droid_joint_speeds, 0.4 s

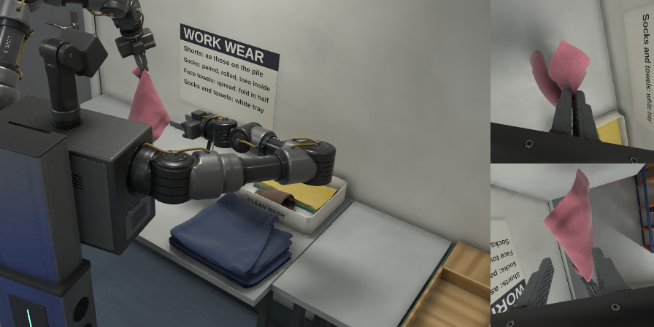R joints 82 49 -94 125 -5 -12 82, 525 -52 987, 41 89 -21, -91 42 0, 51. L joints 141 10 -128 89 -55 35 36, 595 117 1103, 28 -8 -96, 68 -68 26, 4. Torso joints 625. Base. Camera -896 -768 1847, 80 28 -54, 36 -93 5

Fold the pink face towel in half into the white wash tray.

[0.00, 0.00, 0.00, 0.00, 0.00, 0.00, 0.01, 0.54, -0.03, 0.02, -0.02, -0.05, 0.11, 0.09, -1.28, 1.00, -0.002, 0.000, 0.000, 0.000]
